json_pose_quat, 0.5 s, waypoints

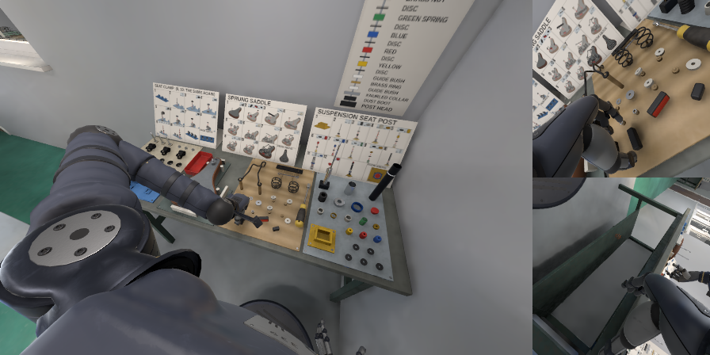R 229 -164 702, 95 -2 -30, -5 98 -22, 96, tips 15 -12 123, 21 106 124, 4 106 125, -13 107 122, -28 104 102. L 363 303 835, -2 9 -100, -97 -23 0, 35, tips 15 -13 124, 15 -81 125, 6 -44 74, -10 -40 66, -22 -39 60. Head 32 49. Camera 117 41 1447, 56 35 -75, 52 -85 0
{"right": {"position": [0.229, -0.164, 0.702], "rotation": [0.588, -0.084, 0.801, -0.074], "gripper": 0.096, "thumb": [0.015, -0.012, 0.123], "index": [0.021, 0.106, 0.124], "middle": [0.004, 0.106, 0.125], "ring": [-0.013, 0.107, 0.122], "little": [-0.028, 0.104, 0.102]}, "left": {"position": [0.363, 0.303, 0.835], "rotation": [0.031, -0.783, 0.620, 0.038], "gripper": 0.035, "thumb": [0.015, -0.013, 0.124], "index": [0.015, -0.081, 0.125], "middle": [0.006, -0.044, 0.074], "ring": [-0.010, -0.040, 0.066], "little": [-0.022, -0.039, 0.060]}, "head": [0.551, 0.849]}

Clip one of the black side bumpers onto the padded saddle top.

{"left": {"position": [0.362, 0.304, 0.807], "rotation": [0.029, -0.781, 0.623, 0.041], "thumb": [0.015, -0.012, 0.124], "little": [-0.021, -0.039, 0.060]}}
